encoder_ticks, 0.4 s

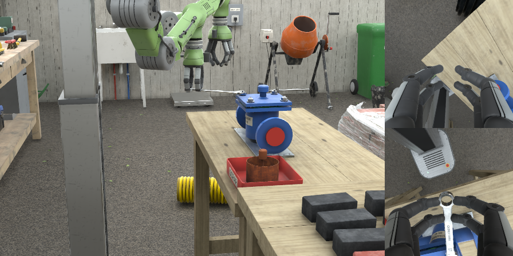R joints -60 -20 49 83 120 147 107, 258 104 967, 0 0 -100, 29 96 0, 19, tips 17 -21 131, 18 14 130, -18 10 130, -18 -15 130. L joints 34 -19 71 61 121 147 -136, 409 416 1021, 0 1 -100, 74 -67 0, 22, tips 18 19 147, 18 -19 147, -18 -19 146, -18 19 146. Torso joints 836. Base. Camera 1 -1634 1315, 14 95 -26, 99 -14 -1
1366,1823,2605,2995,3414,3726,3262,19,17,-21,131,18,14,130,-18,10,130,-18,-15,130,2435,1829,2857,2737,3421,3719,506,22,18,19,147,18,-19,147,-18,-19,146,-18,19,146,836,0,0,2048

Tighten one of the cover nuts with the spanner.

1359,1879,2581,2965,3416,3723,3312,4,18,-1,120,18,-8,114,-16,-10,112,-18,10,113,2441,1841,2848,2730,3426,3714,505,21,19,18,147,18,-19,146,-18,-19,147,-18,19,147,836,0,0,2048
